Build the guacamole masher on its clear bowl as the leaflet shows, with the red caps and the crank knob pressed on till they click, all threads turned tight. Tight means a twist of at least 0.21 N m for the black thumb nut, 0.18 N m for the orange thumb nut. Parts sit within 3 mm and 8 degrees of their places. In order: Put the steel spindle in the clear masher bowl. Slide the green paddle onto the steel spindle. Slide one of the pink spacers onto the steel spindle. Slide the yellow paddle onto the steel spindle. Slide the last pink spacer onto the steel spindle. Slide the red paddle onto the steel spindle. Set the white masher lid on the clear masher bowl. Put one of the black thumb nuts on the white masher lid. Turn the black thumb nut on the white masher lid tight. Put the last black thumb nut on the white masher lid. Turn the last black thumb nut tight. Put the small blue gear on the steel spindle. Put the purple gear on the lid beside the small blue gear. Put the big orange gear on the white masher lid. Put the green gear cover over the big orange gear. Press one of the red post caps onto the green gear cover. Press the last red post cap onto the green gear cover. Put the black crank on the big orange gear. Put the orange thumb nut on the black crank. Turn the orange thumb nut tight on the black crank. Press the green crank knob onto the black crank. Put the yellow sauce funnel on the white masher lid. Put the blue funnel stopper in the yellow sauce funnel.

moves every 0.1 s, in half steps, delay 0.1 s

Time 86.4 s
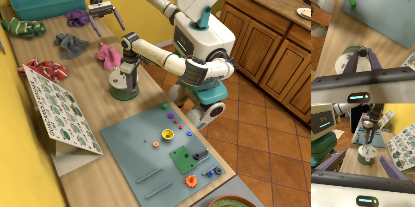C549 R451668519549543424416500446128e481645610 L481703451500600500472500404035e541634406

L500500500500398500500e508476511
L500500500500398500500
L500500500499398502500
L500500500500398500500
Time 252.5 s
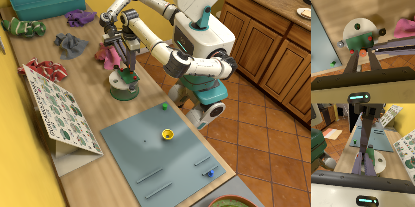C549 R472689485548543424415500447010e475647601 L478690476500600500450500587033e527638421

L500500500499398502500
L500500500500398500500
L500500500502398501500
L500500500500398500500e512476504
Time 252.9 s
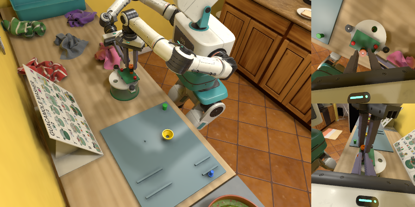C549 R472689485548543424415500447010e475647601 L478690476500600500403500526033e529634422

L500500500500396500500
L500498500500396500500
L500500500500398500500
L500500500500398500500e513476509
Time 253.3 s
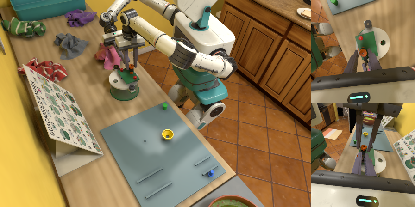C549 R472689485548543424415500447010e475647601 L478690476500600500414500450033e531629423

L499500502500398500500
L500500500500398500500
L500500500500398500500
L500500500500398500500e515472515
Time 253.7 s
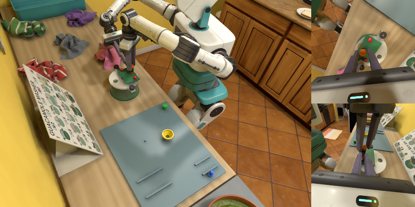C549 R472689485548543424415500447010e475647601 L478690476500600500474500403033e533624425

L500500500500398500500
L500500500499398502500
L500500500500398500500
L500498500500396500500
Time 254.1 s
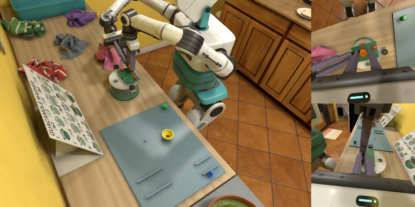C549 R472689485548543424415500447010e475647601 L478690476500600500550500413033e536618429

L500500500500396500500e516472526
L500500500500398500500
L500500500500398500500
L500500500500400500500
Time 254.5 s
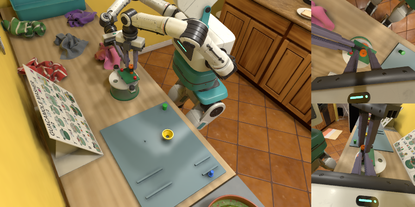C549 R472689485548543424415500447010e475647601 L478690476500600500597500474033e540613434

L500500500500434500500
L500500500500474500500
L500500500
L500500500500500500467
